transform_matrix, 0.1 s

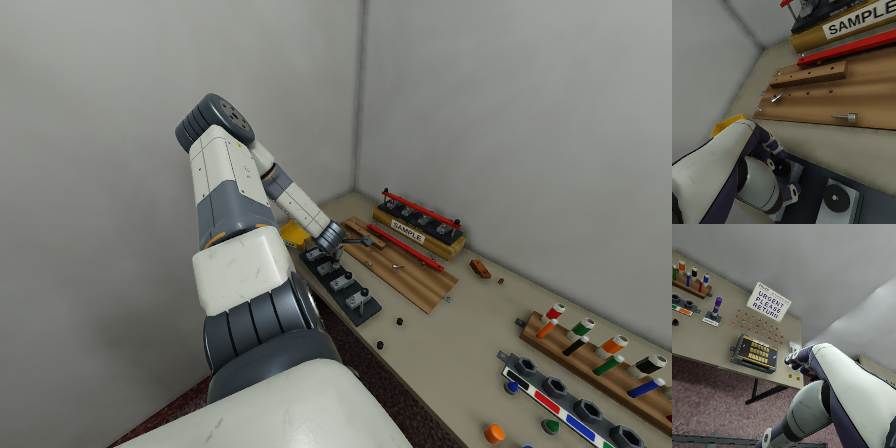R 337 -497 434, 0 0 -100, 100 0 0, 96, tips 15 -12 123, 21 106 124, 4 106 125, -13 107 122, -28 104 102. L 302 581 53, 0 0 -100, -46 -89 0, 19, tips 15 -24 124, 14 -74 126, 6 -43 74, -10 -40 66, -22 -39 60. Base. Head 67 36. Camera 84 81 609, 32 74 -59, 92 -40 0
right matrix: -0.001 1.000 0.001 0.337 1.000 0.001 0.000 -0.497 0.000 0.001 -1.000 0.434; gripper: 0.096; thumb: 0.015 -0.012 0.123; index: 0.021 0.106 0.124; middle: 0.004 0.106 0.125; ring: -0.013 0.107 0.122; little: -0.028 0.104 0.102
left matrix: 0.889 -0.458 0.002 0.302 -0.458 -0.889 0.002 0.581 0.001 -0.002 -1.000 0.053; gripper: 0.019; thumb: 0.015 -0.024 0.124; index: 0.014 -0.074 0.126; middle: 0.006 -0.043 0.074; ring: -0.010 -0.040 0.066; little: -0.022 -0.039 0.060
base: 0.000 0.000 0.000
head: 1.164 0.630

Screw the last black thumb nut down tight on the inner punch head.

right matrix: 0.000 1.000 0.000 0.338 1.000 0.000 0.000 -0.498 0.000 0.000 -1.000 0.433
left matrix: 0.888 -0.459 0.005 0.303 -0.459 -0.888 0.000 0.602 0.004 -0.002 -1.000 0.053; gripper: 0.017; thumb: 0.014 -0.024 0.124; index: 0.016 -0.068 0.125; middle: 0.006 -0.043 0.073; ring: -0.010 -0.041 0.065; little: -0.021 -0.039 0.060
head: 1.163 0.630
